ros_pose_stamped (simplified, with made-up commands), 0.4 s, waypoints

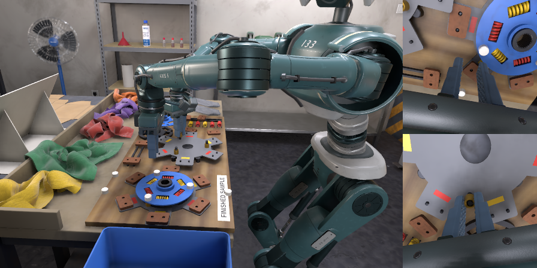R 483 -55 59, 0 0 -100, 64 77 0, 14. L 528 168 97, 1 0 -100, -2 100 0, 22. Base. Camera 366 847 455, 4 -91 -40, -100 -5 2
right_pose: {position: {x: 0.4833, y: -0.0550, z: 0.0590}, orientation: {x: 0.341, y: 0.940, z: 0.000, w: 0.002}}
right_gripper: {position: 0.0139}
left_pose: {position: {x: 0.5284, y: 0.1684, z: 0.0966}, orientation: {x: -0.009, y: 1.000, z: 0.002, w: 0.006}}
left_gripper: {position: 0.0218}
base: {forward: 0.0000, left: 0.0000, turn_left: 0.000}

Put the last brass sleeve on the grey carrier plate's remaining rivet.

right_pose: {position: {x: 0.4833, y: -0.0550, z: 0.0490}, orientation: {x: 0.343, y: 0.939, z: 0.001, w: 0.002}}
right_gripper: {position: 0.0000}
left_pose: {position: {x: 0.5283, y: 0.1694, z: 0.0967}, orientation: {x: -0.014, y: 1.000, z: 0.001, w: 0.005}}
base: {forward: 0.0000, left: 0.0002, turn_left: 0.000}
